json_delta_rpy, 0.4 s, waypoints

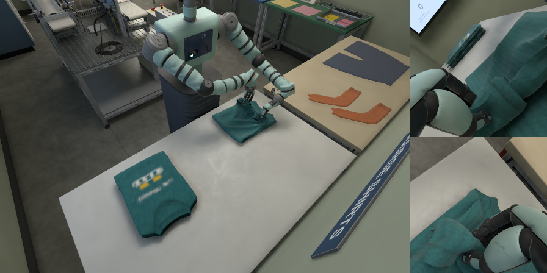R 326 182 65, -1 -43 -91, 3 90 -43, 5, tips 15 31 104, 20 48 105, 5 49 104. L 479 178 65, -1 -26 -97, 3 97 -26, 1, tips 13 -37 102, 13 -51 105, 3 -50 105. Base. Camera 920 -625 928, -48 39 -78, 62 78 0

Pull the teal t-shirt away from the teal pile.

{"right": {"position": {"x": -0.2, "y": 0.8, "z": -2.8}, "rotation": {"roll": 0.0, "pitch": 0.0, "yaw": 0.1}, "grip": 0.00, "thumb": {"thumb_x": 2.3, "thumb_y": 29.5, "thumb_z": -15.4}, "index": {"index_x": -3.6, "index_y": -18.6, "index_z": -9.0}, "middle": {"middle_x": -0.4, "middle_y": -9.5, "middle_z": -4.4}}, "left": {"position": {"x": 0.6, "y": 0.7, "z": -2.9}, "grip": 0.00, "thumb": {"thumb_x": 3.7, "thumb_y": -23.6, "thumb_z": -13.2}, "index": {"index_x": 3.5, "index_y": 20.7, "index_z": -9.0}, "middle": {"middle_x": 0.9, "middle_y": 10.0, "middle_z": -5.0}}}
